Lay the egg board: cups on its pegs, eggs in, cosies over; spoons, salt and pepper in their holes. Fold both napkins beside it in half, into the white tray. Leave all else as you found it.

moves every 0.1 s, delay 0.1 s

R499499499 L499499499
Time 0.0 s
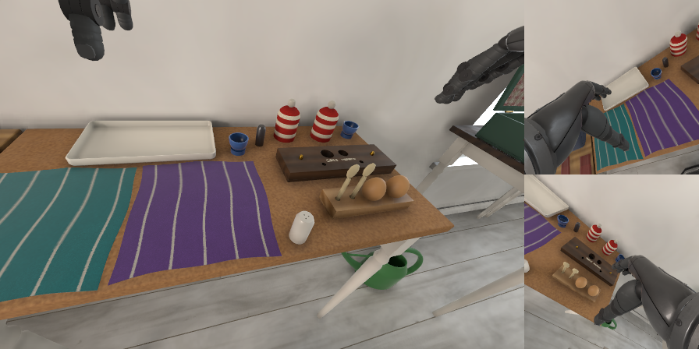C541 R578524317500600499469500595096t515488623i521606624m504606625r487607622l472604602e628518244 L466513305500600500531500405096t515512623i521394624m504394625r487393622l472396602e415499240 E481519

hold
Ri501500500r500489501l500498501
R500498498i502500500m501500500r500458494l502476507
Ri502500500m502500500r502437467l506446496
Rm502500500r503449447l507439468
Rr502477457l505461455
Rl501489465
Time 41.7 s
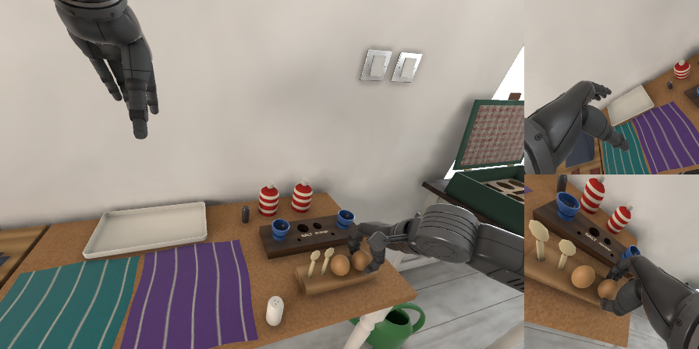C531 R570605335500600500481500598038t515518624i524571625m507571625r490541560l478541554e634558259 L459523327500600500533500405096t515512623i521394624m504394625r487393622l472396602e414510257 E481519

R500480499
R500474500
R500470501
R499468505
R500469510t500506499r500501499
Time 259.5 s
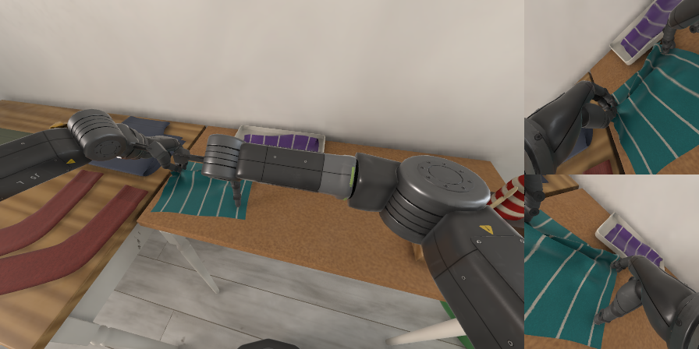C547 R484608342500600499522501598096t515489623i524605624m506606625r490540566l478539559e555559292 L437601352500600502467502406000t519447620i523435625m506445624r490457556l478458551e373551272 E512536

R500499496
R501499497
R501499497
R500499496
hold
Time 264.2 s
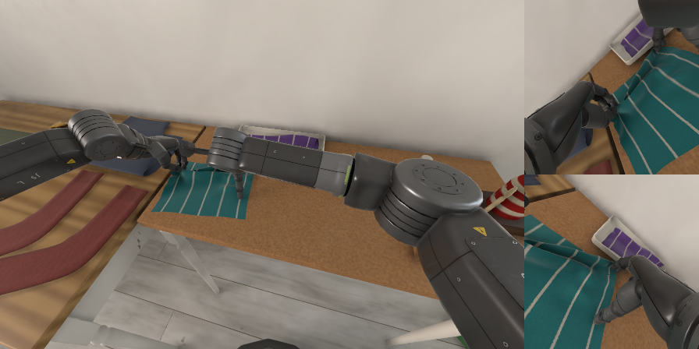C548 R486611347500600501521500598096t515489623i524605624m506605625r490540566l478539559e555563291 L438603349500600502468502405000t519447620i523435625m506445624r490457556l478458551e375553269 E512536

hold
hold
Rm501501500
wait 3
R500497499499500501500
R498496499499500502500
R495496500499500503500
R493497500500500503500i500499500
R493500500501500503500m499499500
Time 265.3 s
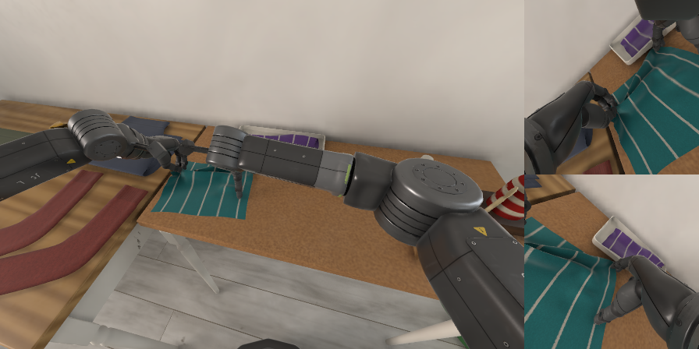C547 R484608349497600500522501598096t515489623i524605624m507606625r490540566l478539559e553560292 L437601352500600502467502406000t519447620i523435625m506445624r490457556l478458551e373551272 E512536

R495503499i500498500
R498503499501500501500i500497501
Ri500497501
Ri500496501
Ri500496501
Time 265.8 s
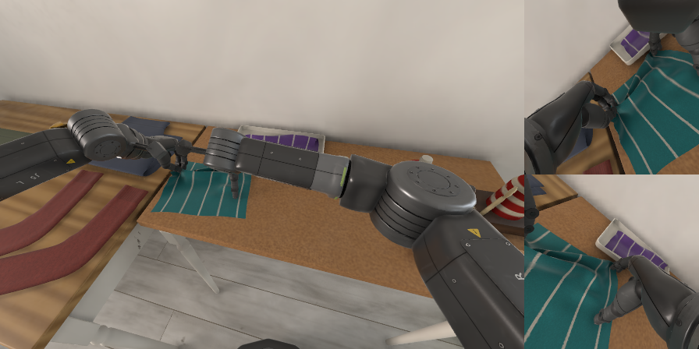C548 R482611347495600502521499598096t515489623i523600626m505605625r490540566l478539559e553563291 L438603349500600502468502405000t519447620i523435625m506445624r490457556l478458551e375553269 E512536

Ri500496501m501500500
Ri500496501m501500501
Ri500496501
R500502499i500495501m501500501
hold
Ri500497501m502500500
R501503498i500497501
hold
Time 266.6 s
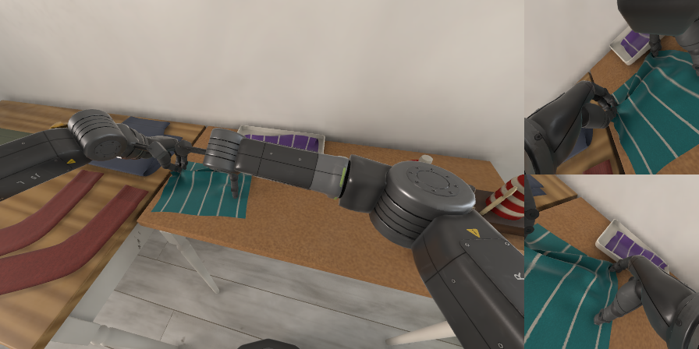C548 R482611347495600502521499598096t515489623i523596627m506605626r490540566l478539559e553564291 L437603349500600502468502405000t519447620i523435625m506445624r490457556l478458551e375553269 E512536

hold
Rt500506501m500499500
Rt500511501i501496499m499494499
R500503497t500515501i501493499m499489500
R500502496t500513500m499488500
R500502495t500514500i500490499m500487500
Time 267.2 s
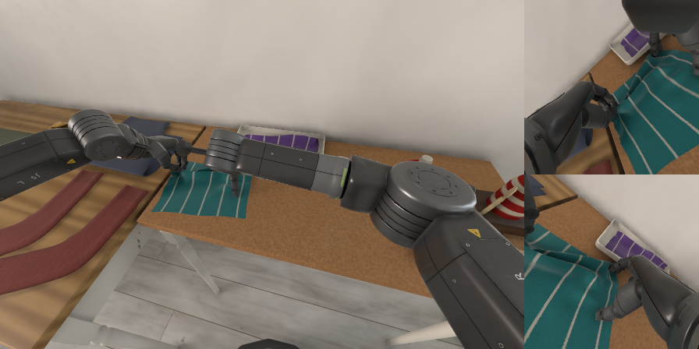C548 R482611347495600502521499598083t515498624i524593626m507600625r490540566l478539559e554564291 L438603349500600502468502405000t519447620i523435625m506445624r490457556l478458551e375553269 E512536

R500503495t500513500i500490499m500487500
R500503495t500508501i500496500m500487501
R501503495t500503500i500495500m500487500
R501503495t500511500i500496500m500496500r500500499
R500503494t501522498i499490499m499492499r500500497l501501498
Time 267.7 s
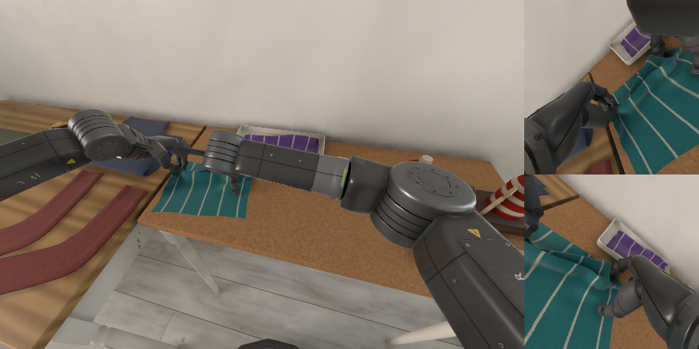C548 R482611346495600502521499598063t515507624i524582625m507588625r490540566l478539559e554564291 L438603349500600502468502405000t519447620i523435625m506445624r490457556l478458551e375553269 E512536

R500503494t502533495i499486499m499488499
R501503495t502531494i499486498m499486498r500500497l501501497
R501502496i499489498m500488498r500500497
R500502494t500503500i500494500m500491500r500500497l500500498
R500501494t499494503i500498501m500496501r500500497l500500498
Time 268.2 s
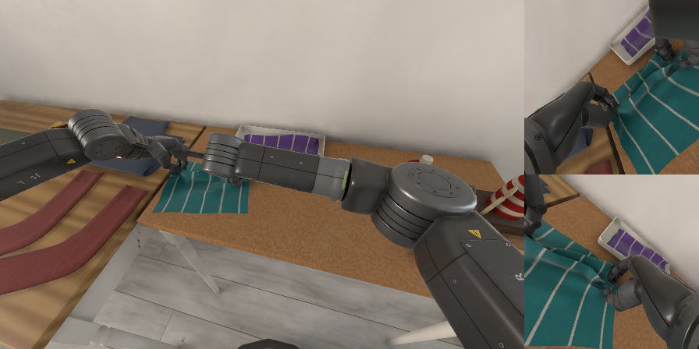C547 R481609346495600502522500598014t517540619i523565623m506575623r490540562l479540556e553562292 L437601352500600502467501406000t519447620i523435625m506445624r490457556l478458551e374551272 E512536

R500502494t498492503r500500497l500500498
R500503494t499493503m500498501l500501498
R500503493t499485503i501510501m500499501r500500505l500499504
R500503493t499481502i501518501m500504501l500499505
R501499500500500500500t499480501i501516500m500505501
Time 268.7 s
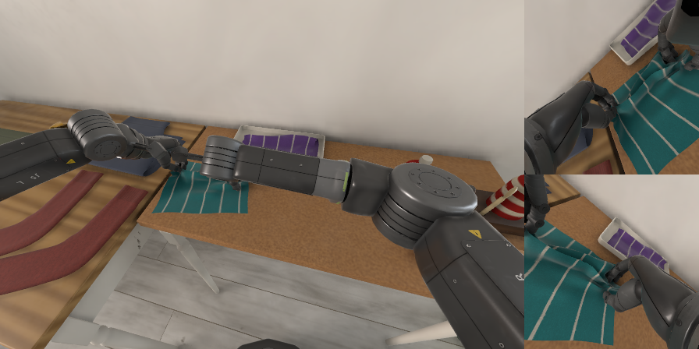C548 R481611342495600502521499598029t516529623i523570625m506577625r490540562l479539556e554564291 L438603349500600502468502405000t519447620i523435625m506445624r490457556l478458551e375553269 E512536

Rt499481501i500507500m500505501r500500502
Rt499484500r500500502l500500501
Rt500489500m500501500
Ri500499500
Rt500502500
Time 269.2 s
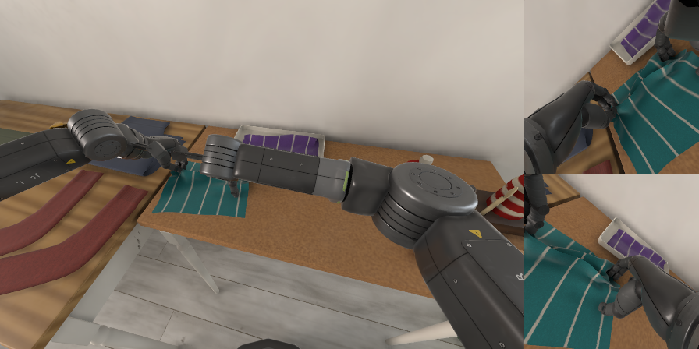C547 R481608345495600503522498598060t515506624i524581625m506581626r490540566l478539559e553562292 L437601351500600502467502406000t519447620i523435625m506445624r490457556l478458551e373551272 E512536

Rt500506500
Rt500508500
R501499499499500500500t500508500m500499500
R501495501497500501500
R501492502495500502500t500505500m500498500
R502490504494500502500t501500500e496491501
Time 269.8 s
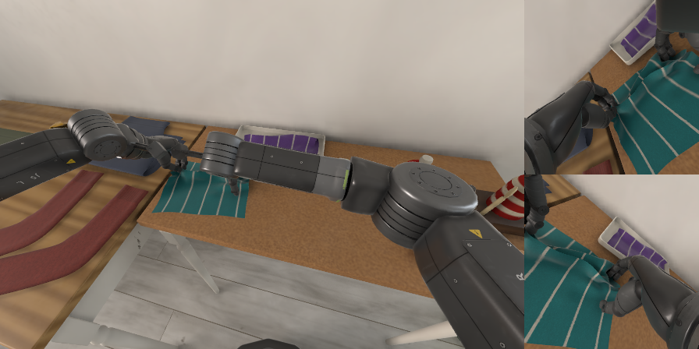C547 R481607345494600499522502598050t515515624i524580625m506581625r490540566l478539559e553561292 L437601352500600502467502406000t519447620i523435625m506445624r490457556l478458551e373551272 E512536

R502492505495500501500t500499500e496488501
R502495505t500498500e496489501
R501498504499500500500e498493500
hold
R501499501501500500500
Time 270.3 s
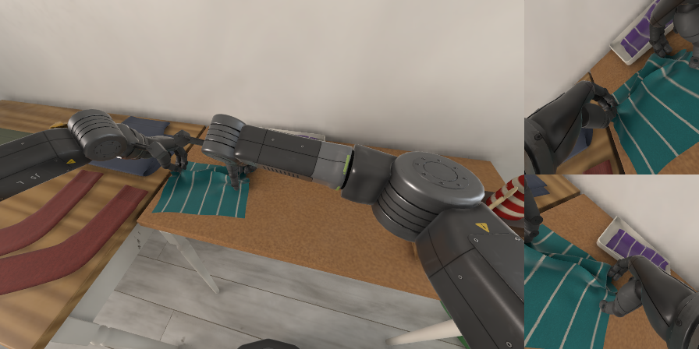C547 R481605348493600494522508597051t515514624i524580625m506580625r490540566l478539559e552557293 L437601352500600502467502406000t519447620i523435625m506445624r490457556l478458551e373551272 E512536

R501502499503500500500
R501504499505500499500
R501505498507500499500
R500504498506500499500
R501504498
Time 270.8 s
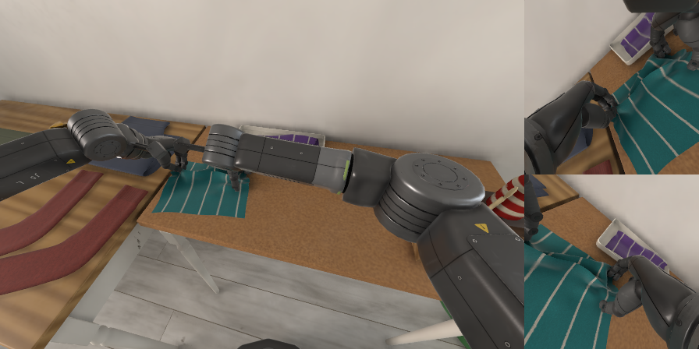C547 R482607348495600502522499598051t515514624i524580625m506580625r490540566l478539559e553558292 L437601351500600502467502406000t519447620i523435625m506445624r490457556l478458551e373551272 E512536

R501502499
R501501499
hold
Rm500501500
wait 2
R501497499
R501494499
R501491499501500500500
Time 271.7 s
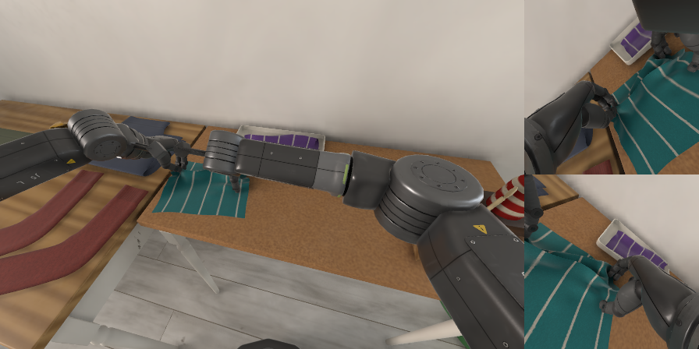C547 R482608348495600502522499598052t515514624i524580625m506580625r490540566l478539559e553558293 L437601352500600502467502406000t519447620i523435625m506445624r490457556l478458551e373551272 E512536

R502490498
hold
R501496499
hold
hold
